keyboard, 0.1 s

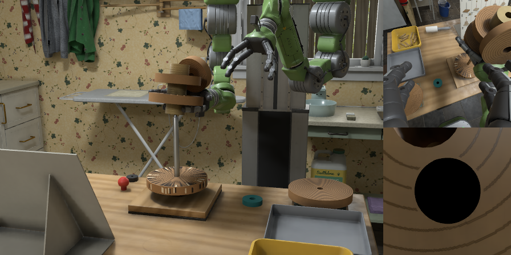R -44 234 1265, -56 -10 -82, -83 0 57, 126, tips 18 -99 131, 18 103 128, -18 33 150, -18 -31 150. L 157 157 1321, -41 69 -60, -83 0 56, 120, tips 18 68 147, 18 -68 146, -18 -68 147, -18 68 147. Base. Camera 1391, 0 24 97, 100 2 0

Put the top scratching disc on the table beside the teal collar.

L> a12 r17 w5 k3 j2
